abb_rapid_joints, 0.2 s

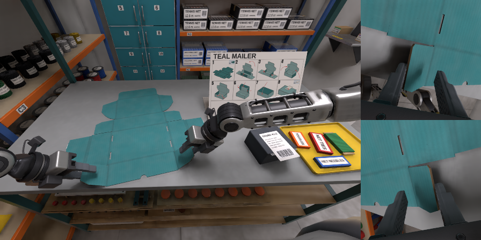R joints 78 56 -106 119 68 -42 73, 394 -124 54, 22 44 -87, -2 -89 -45, 40. L joints 13 52 -22 115 70 -75 34, 399 215 53, 20 -45 -87, -2 -89 46, 40. Torso joints 473. Base. Head -15 45. Camera 119 -21 499, 68 -18 -71, -26 -97 0
T_ROB_R: MoveAbsJ [78.2,56.0,-105.8,119.4,67.9,-42.2,73.3], vmax, fine, tool0;
T_ROB_R: g_MoveTo 40.0;
T_ROB_L: MoveAbsJ [12.8,52.2,-22.3,114.7,70.1,-74.7,34.4], vmax, fine, tool0;
T_ROB_L: g_MoveTo 40.1;
Set_torso [472.9];
Set_base [0.0,0.0,0.0];
Set_head [-14.9,44.9];

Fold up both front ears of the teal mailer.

T_ROB_R: MoveAbsJ [79.0,55.0,-103.9,120.7,69.3,-42.3,75.0], vmax, fine, tool0;
T_ROB_R: g_MoveTo 39.9;
T_ROB_L: MoveAbsJ [14.6,51.0,-22.1,116.7,71.6,-76.2,37.2], vmax, fine, tool0;
T_ROB_L: g_MoveTo 39.9;
